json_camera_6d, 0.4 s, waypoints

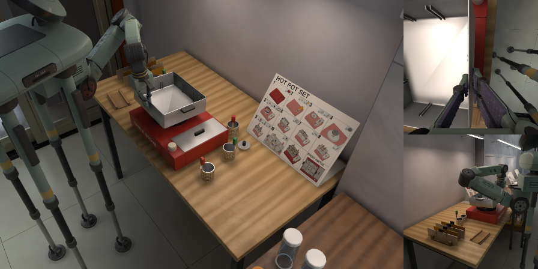R -230 -135 1433, 8 69 72, -80 48 -37, 7. Base. Camera 1080, 0 -73 -68
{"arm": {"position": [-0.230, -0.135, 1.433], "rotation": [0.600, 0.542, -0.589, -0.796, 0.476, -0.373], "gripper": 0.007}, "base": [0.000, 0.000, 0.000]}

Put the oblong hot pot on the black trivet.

{"arm": {"position": [-0.229, -0.131, 1.436], "rotation": [0.608, 0.546, -0.577, -0.793, 0.454, -0.406], "gripper": 0.000}, "base": [0.000, 0.000, 0.000]}
